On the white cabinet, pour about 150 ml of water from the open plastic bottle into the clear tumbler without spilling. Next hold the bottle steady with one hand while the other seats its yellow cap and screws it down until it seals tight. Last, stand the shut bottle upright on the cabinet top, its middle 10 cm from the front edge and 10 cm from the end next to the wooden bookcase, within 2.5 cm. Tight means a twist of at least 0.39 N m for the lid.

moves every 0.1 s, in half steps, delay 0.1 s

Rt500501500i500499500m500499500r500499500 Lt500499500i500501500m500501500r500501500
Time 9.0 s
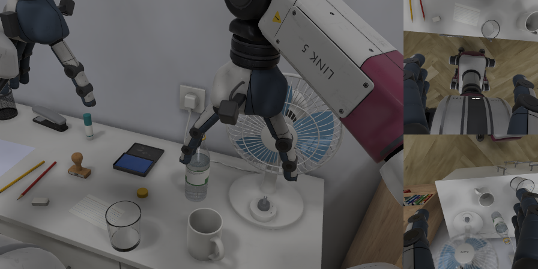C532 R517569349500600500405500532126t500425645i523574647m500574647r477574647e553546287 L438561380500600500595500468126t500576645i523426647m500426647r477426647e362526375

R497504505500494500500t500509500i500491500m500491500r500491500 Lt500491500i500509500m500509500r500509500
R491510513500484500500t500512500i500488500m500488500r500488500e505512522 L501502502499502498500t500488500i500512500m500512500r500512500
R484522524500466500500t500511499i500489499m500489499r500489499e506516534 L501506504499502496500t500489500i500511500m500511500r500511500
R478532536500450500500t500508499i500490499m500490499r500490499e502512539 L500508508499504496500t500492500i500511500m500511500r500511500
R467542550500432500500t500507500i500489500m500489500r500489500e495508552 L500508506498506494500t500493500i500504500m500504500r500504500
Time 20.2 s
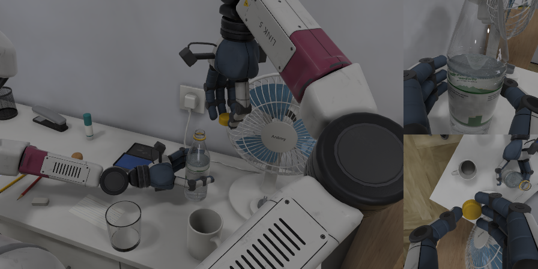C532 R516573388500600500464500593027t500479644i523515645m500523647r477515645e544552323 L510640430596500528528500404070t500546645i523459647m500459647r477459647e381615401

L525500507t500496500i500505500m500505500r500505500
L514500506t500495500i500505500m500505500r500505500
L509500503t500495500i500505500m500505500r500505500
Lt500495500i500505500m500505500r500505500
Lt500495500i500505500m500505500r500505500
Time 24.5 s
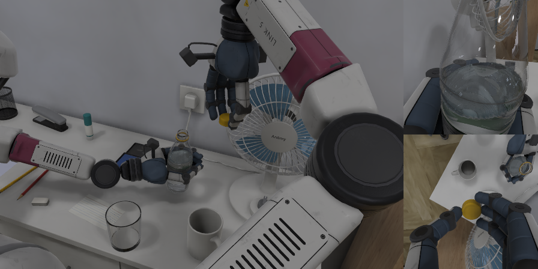C532 R516573388500600500464500593027t500479645i523515645m500523647r477515645e543551323 L500633427597499526525529408000t500516641i523503643m500502644r477502644e370605405

L431500481536504510500t500495499i500504498
L430502484536504510500
Re498492494 L430500484536504510500e434484497
L430504484536506510500
L432506483536506510500
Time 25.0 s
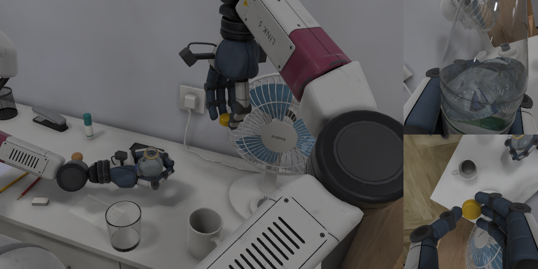C532 R516573388500600500465501594027t500479645i523515645m500523647r477515645e543550322 L481634423597498523519559422000t500517641i523503642m500502644r477502644e353600404

L440510487536504510500
L449512491536502510500
L460512493536502510500
L472512498536502510500
R500500500500502500500 L485512500534502508500
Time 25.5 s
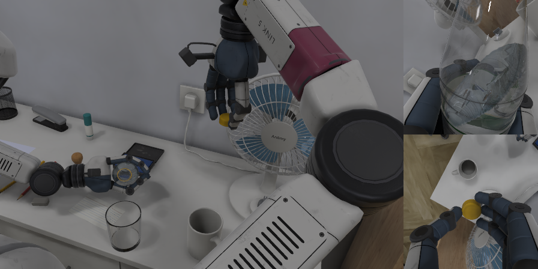C532 R516573388500600500465501594027t500479645i523515645m500523647r477515645e543550322 L469637421598499520512583446000t500517641i523503642m500502644r477502644e343597403

L495510504532500509500
L499508504530500510500
L499504504528500508500
L499500504523500506500
L499496504518500505500
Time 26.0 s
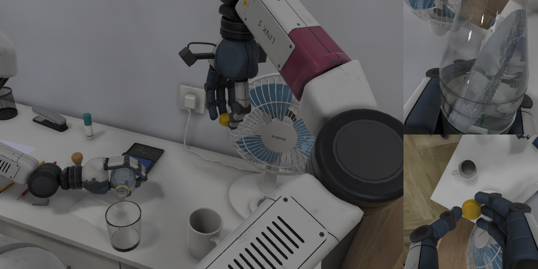C532 R516573388500600500466501594027t500479645i523515645m500523647r477515645e543550322 L468639421598500520507595469000t500517641i523503642m500502644r477502644e344596403

L499494504512500505500t500491498i500504500m500506499r500505499
L499496503508500504500
hold
Lt500490497i500506498m500507497r500506498
L500498500
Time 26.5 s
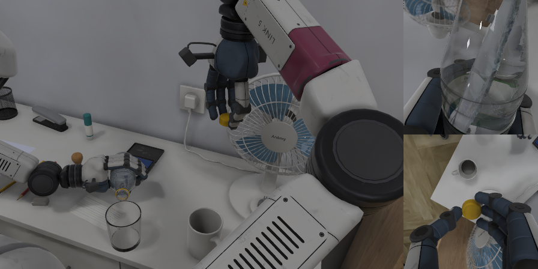C532 R516573388500600499466501594027t500479645i523515645m500523647r477515645e543550322 L468638422598500520505597475000t500516641i523504644m500502645r477504644e344595403

hold
hold
hold
hold
hold
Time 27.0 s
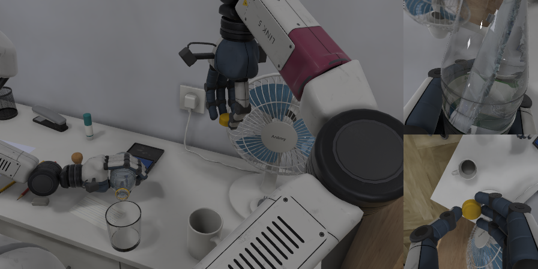C532 R516573388500600499466501594027t500479645i523515645m500523647r477515645e543550322 L468638422598500520505597475000t500516641i523504643m500502645r477504644e344595403

hold
hold
hold
hold
hold
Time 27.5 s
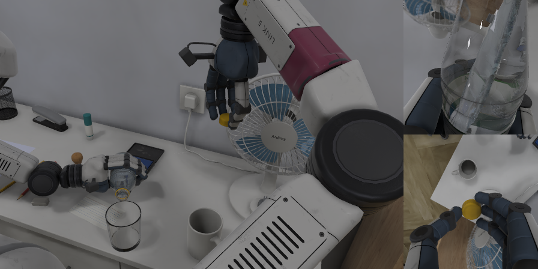C532 R516573388500600499466501594027t500479645i523515645m500523647r477515645e543550322 L468638422598500520505597475000t500516641i523504643m500502645r477504644e344595403

hold
hold
hold
hold
hold
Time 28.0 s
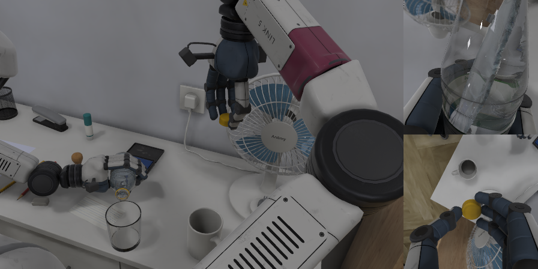C532 R516573388500600499466501594027t500479645i523515645m500523647r477515645e543550322 L468638422598500520505597475000t500516641i523504643m500502645r477504644e344595403

hold
hold
hold
hold
hold
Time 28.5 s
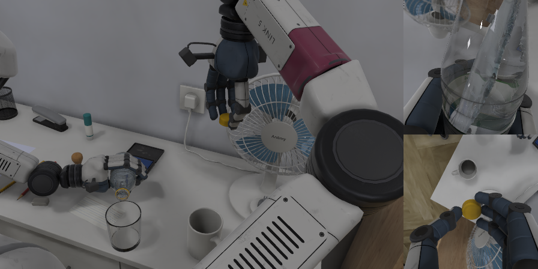C532 R516573388500600499466501594027t500479645i523515645m500523647r477515645e543550322 L468638422598500520505597475000t500516641i523504643m500502645r477504644e344595403

hold
hold
hold
hold
hold
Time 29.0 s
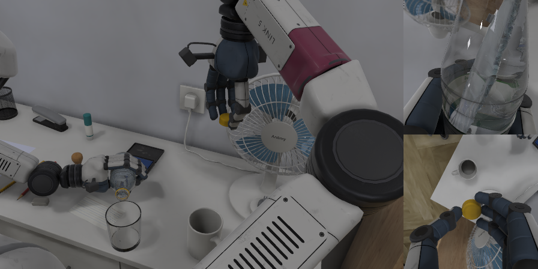C532 R516573388500600499466501594027t500479645i523515645m500523647r477515645e543550322 L468638422598500520505597475000t500516641i523504643m500502645r477504644e344595403

hold
hold
hold
hold
L500490500509500503500
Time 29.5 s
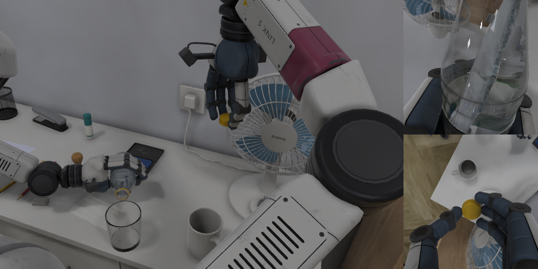C532 R516573388500600499466501594027t500479645i523515645m500523647r477515645e543550322 L468638422598500520505597475000t500516641i523504643m500502645r477504644e344595403

L501480502518500505500e494492500
L501476502521500506500e493490498
L498478501520500504500e496486499
R499498498 L499482498513500502500
L499492498505500503500
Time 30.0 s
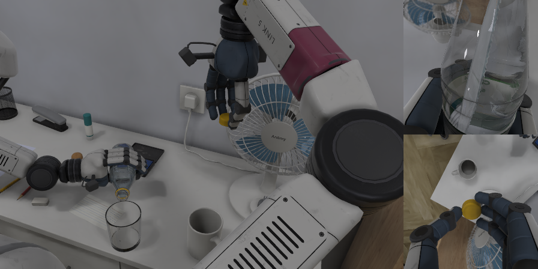C532 R516573388500600499466501594027t500479645i523515645m500523647r477515645e543550322 L468633422598500520502600491000t500516641i523504643m500502645r477504644e343593403

hold
L500496500503500501500
hold
L500496500
L500496500503500501500
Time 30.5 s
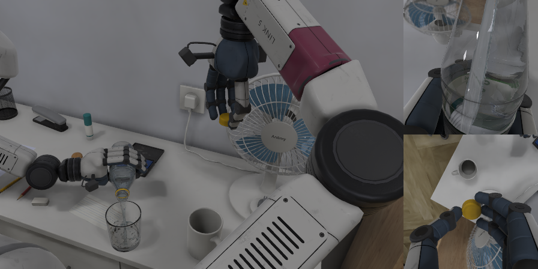C532 R516573388500600499466501594027t500479645i523515645m500523647r477515645e543550322 L468633422598500520502600492000t500516641i523504643m500502645r477504644e343592403

hold
hold
L500498500501500502500
L500496500
L500496500503500501500
